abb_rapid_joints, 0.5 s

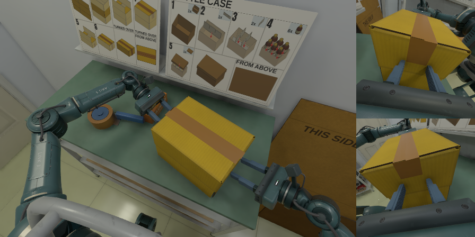R joints 62 77 -55 123 -48 41 -45, 416 -151 135, 28 89 -36, 95 -30 -1, 50. L joints 97 46 -99 73 -14 81 -89, 498 134 133, -29 -90 -34, -95 30 1, 50. Torso joints 255. Base. Camera 167 -62 679, 52 24 -82, 41 -91 -1
T_ROB_R: MoveAbsJ [62.3,77.1,-55.4,122.9,-48.3,41.5,-45.1], vmax, fine, tool0;
T_ROB_R: g_MoveTo 50.5;
T_ROB_L: MoveAbsJ [97.2,45.5,-99.5,72.7,-13.6,80.7,-88.8], vmax, fine, tool0;
T_ROB_L: g_MoveTo 50.3;
Set_torso [254.8];
Set_base [0.0,0.0,0.0];

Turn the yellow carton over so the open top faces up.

T_ROB_R: MoveAbsJ [60.8,72.8,-52.8,115.8,-33.6,45.8,-42.2], vmax, fine, tool0;
T_ROB_R: g_MoveTo 50.3;
T_ROB_L: MoveAbsJ [101.6,44.8,-103.1,72.5,-7.6,82.8,-71.9], vmax, fine, tool0;
T_ROB_L: g_MoveTo 50.1;
Set_base [-0.2,0.0,0.0];
